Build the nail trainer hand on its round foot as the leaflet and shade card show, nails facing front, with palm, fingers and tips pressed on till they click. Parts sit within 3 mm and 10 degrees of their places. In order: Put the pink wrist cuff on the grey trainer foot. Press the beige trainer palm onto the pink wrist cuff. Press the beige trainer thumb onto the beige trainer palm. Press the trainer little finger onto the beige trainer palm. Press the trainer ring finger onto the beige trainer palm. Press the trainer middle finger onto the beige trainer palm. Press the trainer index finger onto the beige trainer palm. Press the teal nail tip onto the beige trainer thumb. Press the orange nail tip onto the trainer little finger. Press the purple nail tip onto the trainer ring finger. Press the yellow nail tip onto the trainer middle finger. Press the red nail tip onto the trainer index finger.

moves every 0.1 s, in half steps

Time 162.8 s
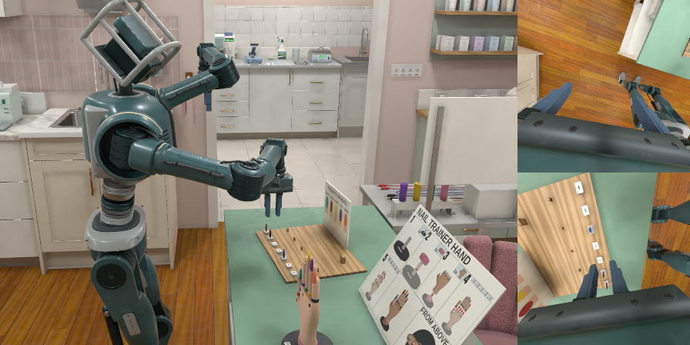C520 R512665619498600500404499473022e494609546 L452606748501600500515500401110e473562677

R482528601
R484526600
R484528598501498498500
R488542581
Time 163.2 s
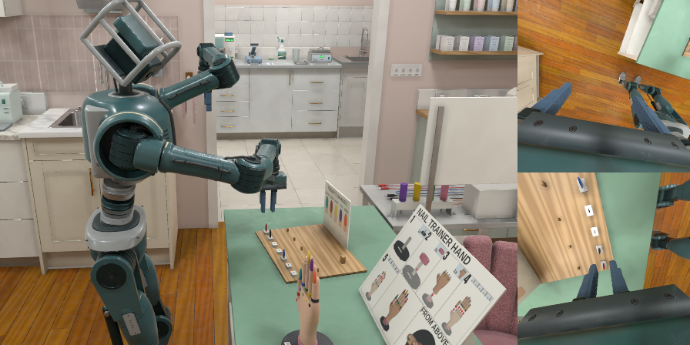C520 R509671641499600500404499472022e494612568 L452606748501600500515499401110e473562677

R491552558
R495552530
R500544508
R502524500
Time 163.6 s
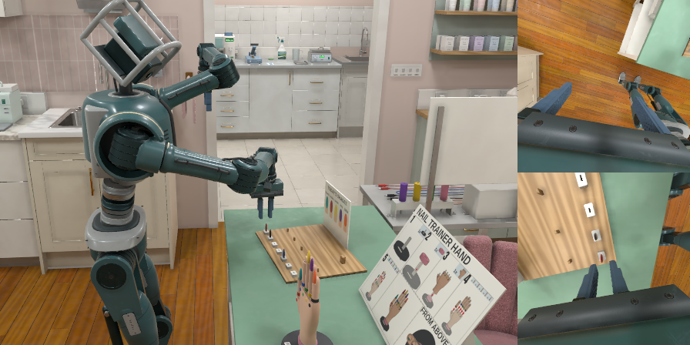C520 R508681649499600500404499472022e491617577 L452606748501600500515499401110e473562677

hold
R500500500
hold
R500502500
R504512501
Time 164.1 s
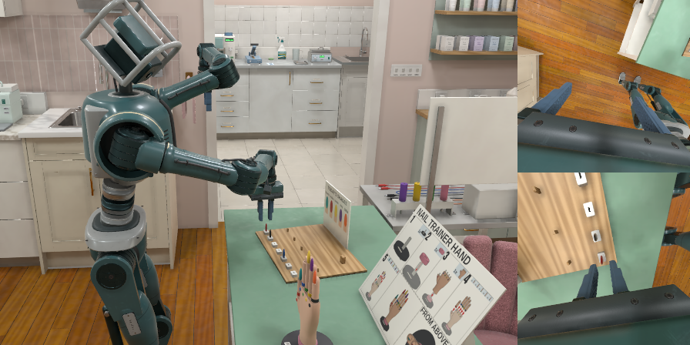C520 R508683649499600501404500472022e491617576 L452606748501600500515499401110e473562677

R504524501498498500500
R504530501
R502530500
R500520500
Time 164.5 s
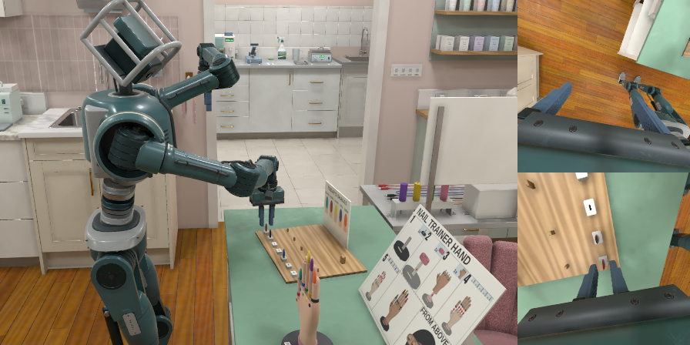C520 R508689649499600500404499471022e490620578 L452606748501600500515499401110e473562677

hold
hold
R500498500500500498478
hold
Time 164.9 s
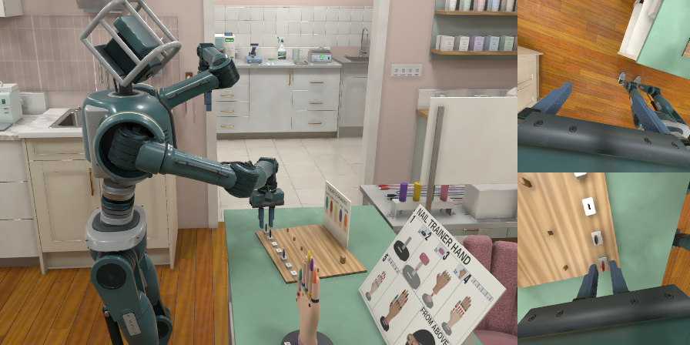C520 R508690650500600500404500471019e490620578 L452606748501600500515499401110e473562677

R500500500
hold
hold
hold
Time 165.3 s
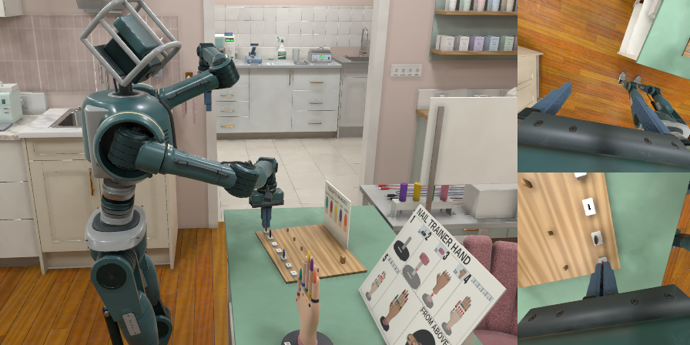C520 R508690650500600500404500471002e490620578 L452606748501600500515499401110e473562677

hold
hold
R500482500
R501462498
R502444483
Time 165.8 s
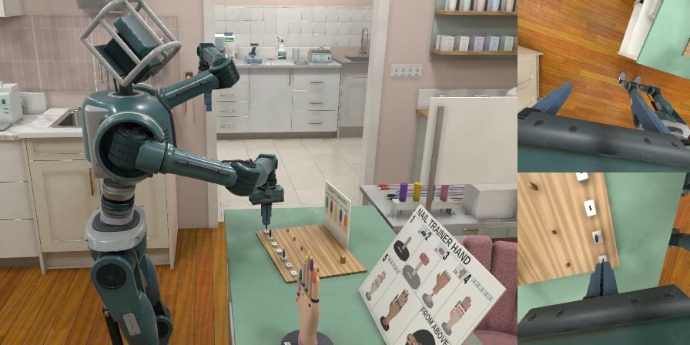C520 R508686649500600500404500471002e491618578 L452606748501600499515499401110e473562677

R504436464500500502500
R510442436
R512454411
R514462400499502502500
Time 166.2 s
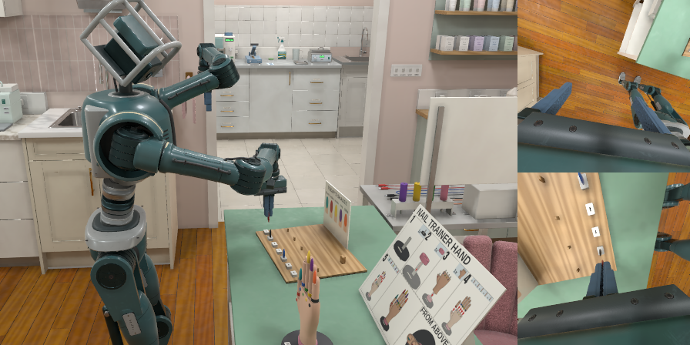C520 R510673636500600501404500471002e495612563 L452606748501600499515499401110e473562677

R515464398
R515462398
R515460398
R516462400
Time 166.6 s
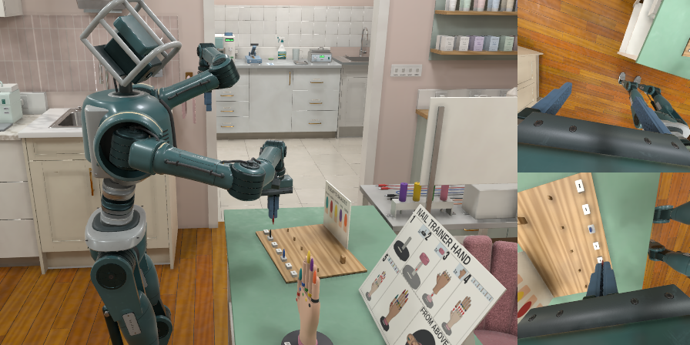C520 R513665614499600500404499472002e493607541 L452606748501600499515499401110e473562677

R513462398500502502500
R514462400
R515464398
R515466398499500502500
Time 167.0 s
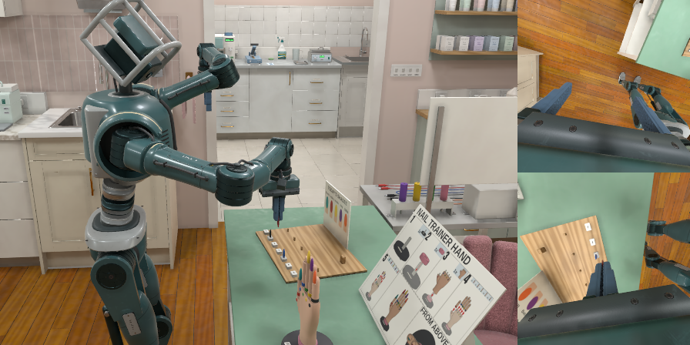C520 R516656591499600501404499473002e487603522 L452606748501600499515499401110e473562677

R515464398
R513466398498502500500
R515466398498502500500
R515464398
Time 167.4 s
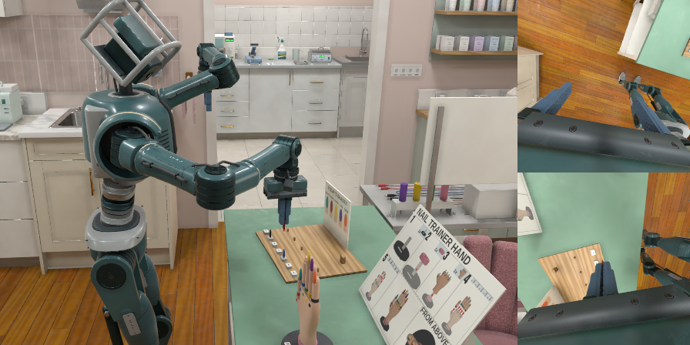C520 R519649569498600500404498474002e477598508 L452606748501600499515499401110e473562677

R515462398
R514462400500502502500
R514460400
R514456402
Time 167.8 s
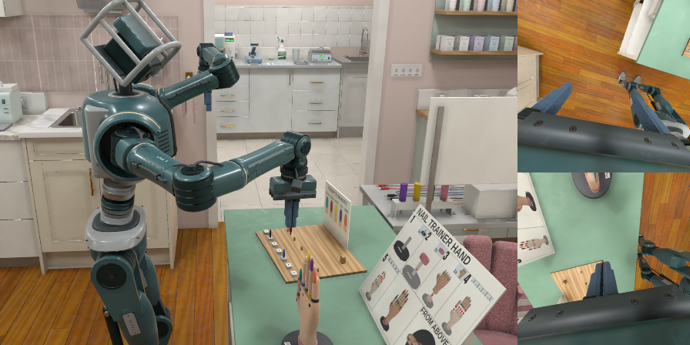C520 R522641549497600500403498474002e467595498 L452606748501600499515499401110e473562677

R512454403
R513450405498502500500
R513448407
R514446409
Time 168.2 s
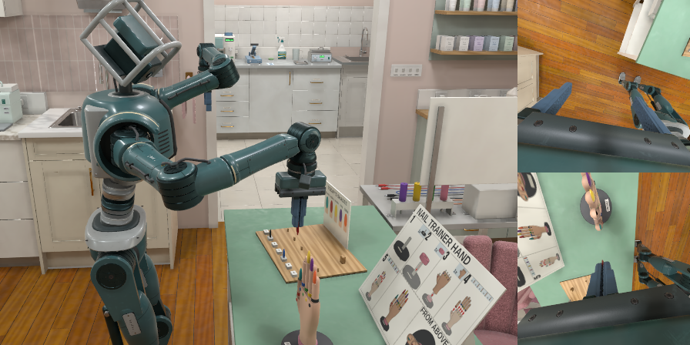C520 R525630527497600500403497475002e461592494 L452606748501600499515499401110e473562677

R513448413
R511462424
R508482439499500502500
R505516462
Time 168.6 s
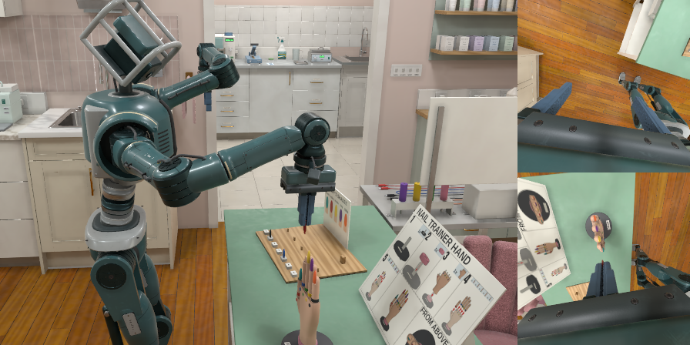C520 R527621508496600500403497475002e460590494 L452606748501600500515499401110e473562677

R504544481
R503552493
R500542500
R500524502
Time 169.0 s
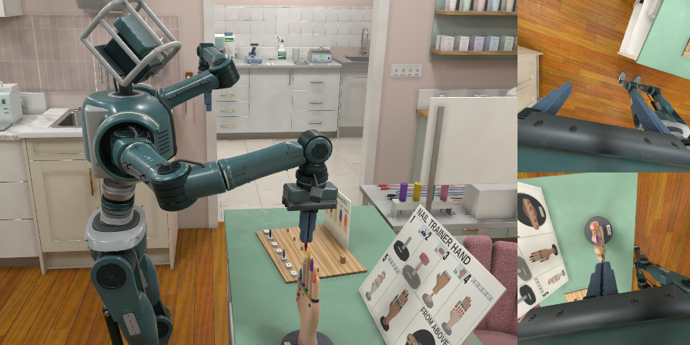C520 R528630505496600500403496475002e458592493 L452606748501600500515499401110e473562677

R500508500
hold
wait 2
R500502500
R500506500
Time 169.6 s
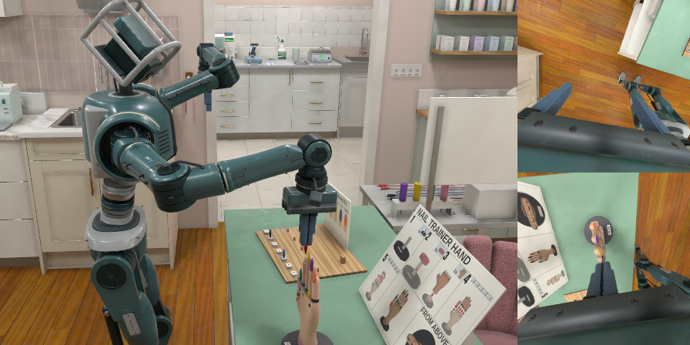C520 R528631505496600500403496475002e458593493 L452606748501600500515499401110e473562677

R500508500
R498506500
R498508500
R500510500
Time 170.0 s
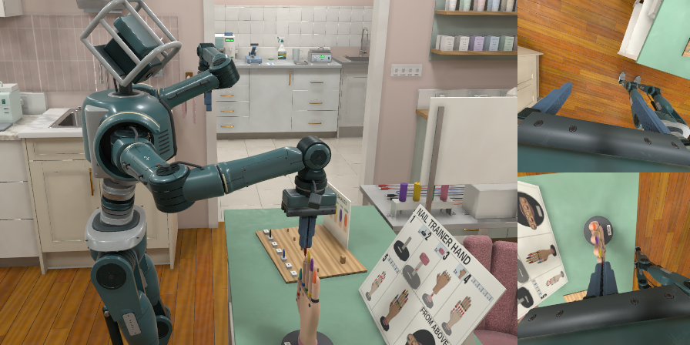C520 R528633506496600500403496475002e458593492 L452606748501600500515499401110e473562677

R500512500
R500512500
R502512500
R502510500
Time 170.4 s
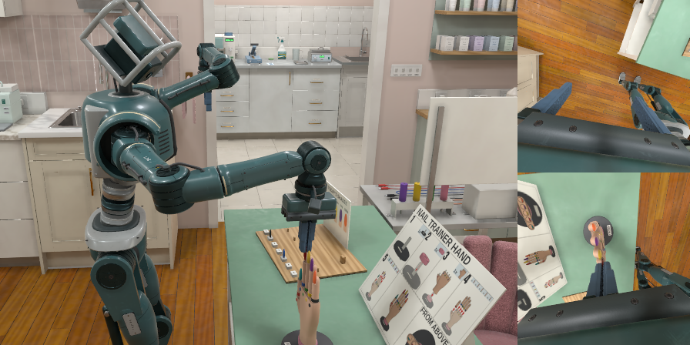C520 R528636505496600500403496475002e457594492 L452606748501600500515499401110e473562677

R500510500
R500512498
R500512498
R500514498
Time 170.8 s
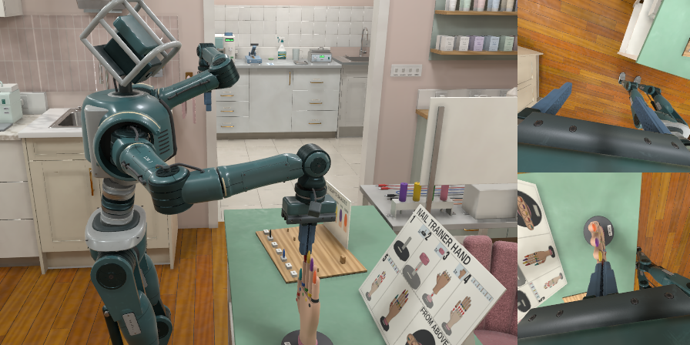C520 R528637505496600500403497475002e457594492 L452606748501600499515499401110e473562677

R500518498
R500520500
R500518500
R500512500
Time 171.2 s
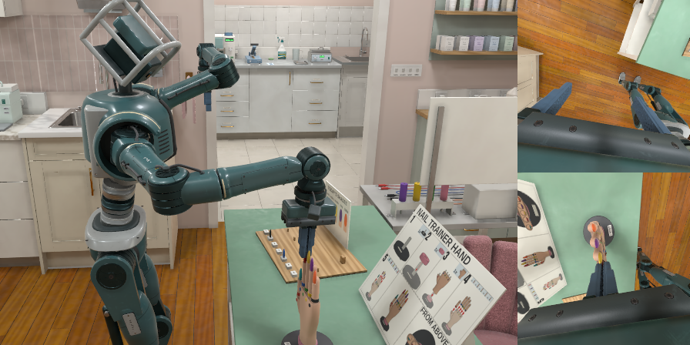C520 R528639506497600500403497475002e457594492 L452606748501600499515499401110e473562677

R500512500500500500500
hold
hold
R500508500
R500504500500500502515e502494500
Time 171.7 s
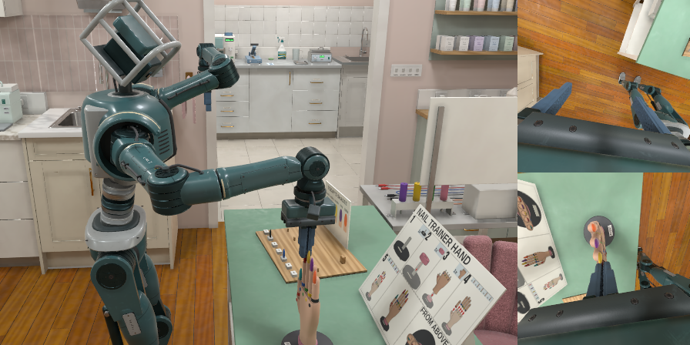C520 R528639506497600500403497475002e457594492 L452606748501600499515499401110e473562677

R500500500e502492500
hold
R500498500
hold
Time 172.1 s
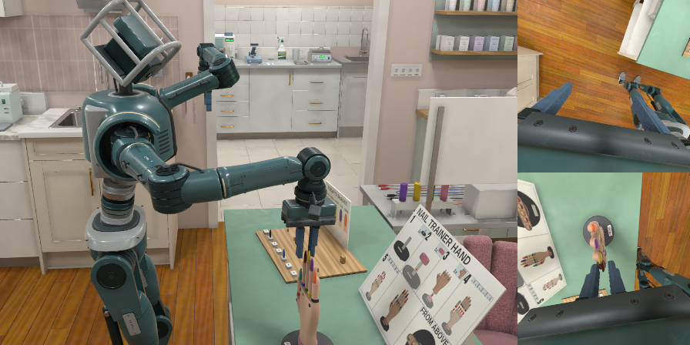C520 R528639505496600500403496475017e457594492 L452606748501600499515499401110e473562677

hold
R500484500
R500464500
R498442500
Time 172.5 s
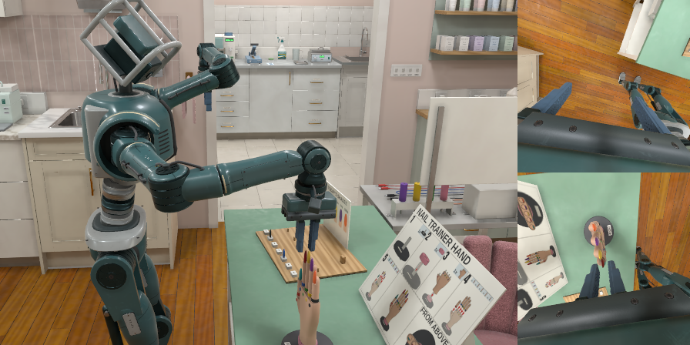C520 R528635505496600500403497475017e457593492 L452606748501600500515499401110e473562677

R492430502
R475442506
R455460509500500500540
R437474511500500500540
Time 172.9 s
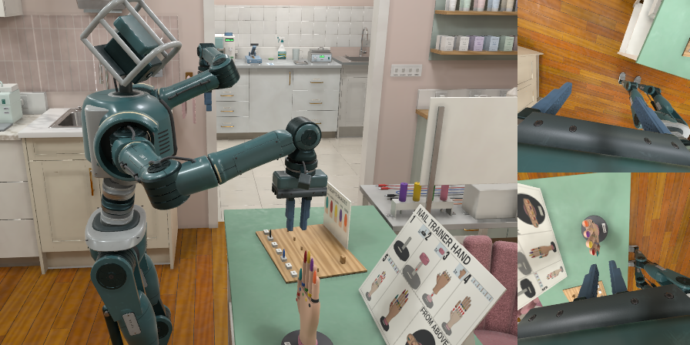C520 R521622507497600500403497475025e455590491 L452606748501600500515499401110e473562677

R423482514500500500540
R415480516500500502540
R415476516500500502540
R441480512500500500533
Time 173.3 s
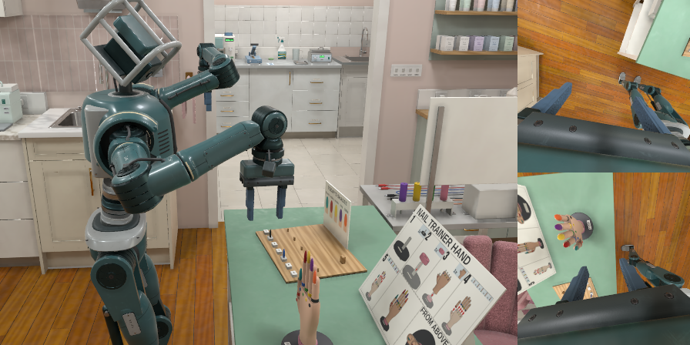C520 R503617510497600499403497475061e441591486 L452606748501600500515499401110e473562677

R468488505
R484492504
R486492503
R486492503
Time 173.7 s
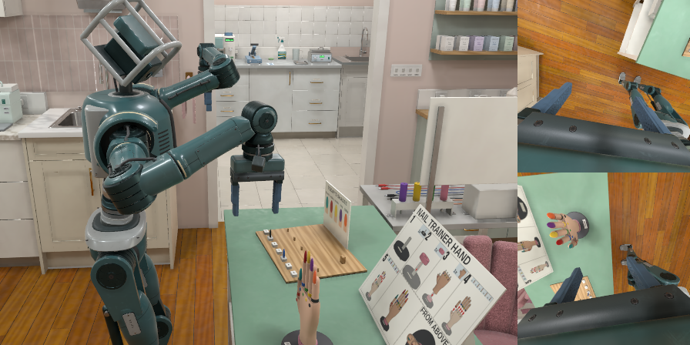C520 R499615511497600499403497475080e438590485 L452606748501600500515499401110e473562677

R490496502
R496498501
hold
R500500500
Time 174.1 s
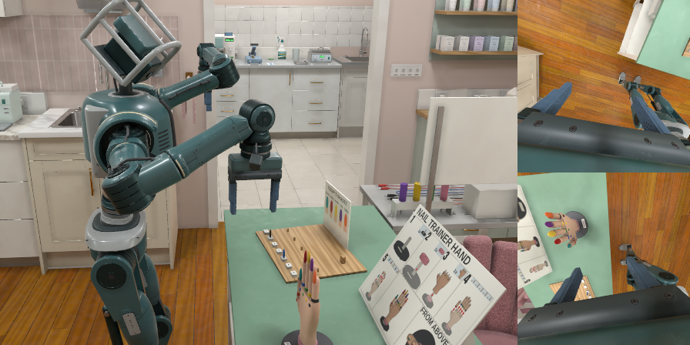C520 R498615511497600499403497475080e437590484 L452606748501600500515499401110e473562677

hold
hold
hold
hold
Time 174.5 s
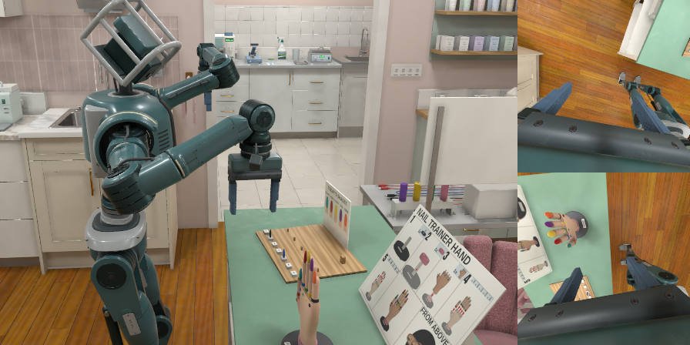C520 R498615511497600499403497475080e437590484 L452606748501600500515499401110e473562677

hold
hold
hold
hold
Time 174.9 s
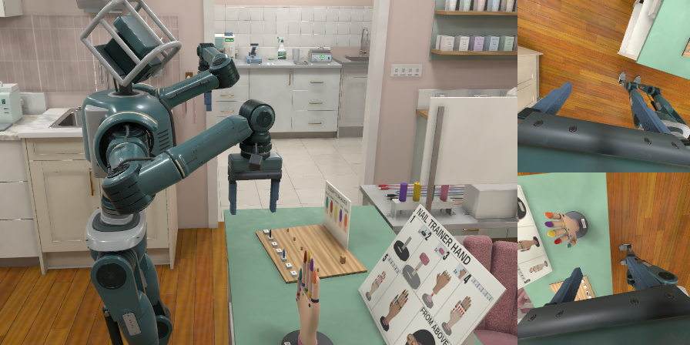C520 R498615511497600499403497475080e437590484 L452606748501600500515499401110e473562677

done
